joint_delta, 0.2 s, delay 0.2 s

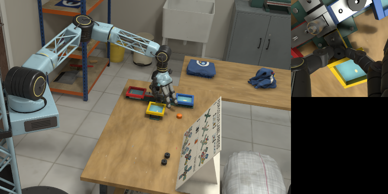R joints -50 77 -76 89 76 76 29, 799 123 69, 0 0 -100, 43 -90 0, 19, tips 0 -23 175, 30 102 174, 0 19 177, -30 95 176. Torso joints 544. Base. Camera -28 -1409 1117, 37 77 -52, 92 -39 7

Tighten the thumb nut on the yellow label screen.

R502501499498500500507502t500499500i500502499m500501500r500502499 B500500500
